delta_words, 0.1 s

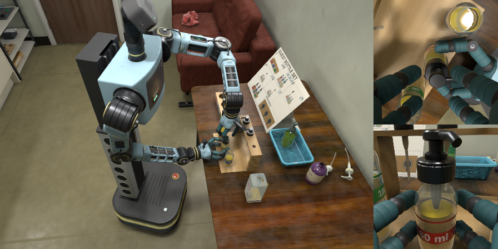R 193 1079 803, 96 4 29, 29 0 -96, 34, tips 19 -24 130, 19 26 131, -19 26 131, -19 -25 131. L 196 979 804, 0 100 0, -81 0 -59, 28, tips 19 22 131, 19 -22 131, -19 -22 131, -19 22 131. Base. Camera 1132, 0 75 66, 100 0 0

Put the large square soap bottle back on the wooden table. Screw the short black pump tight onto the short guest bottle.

R right 0 tipaway 0 close 15t500528488i500455474m500456475r500543476 L right 0 ccw 36 open 1t500500500i500500500m500499500r500500500 B500500500
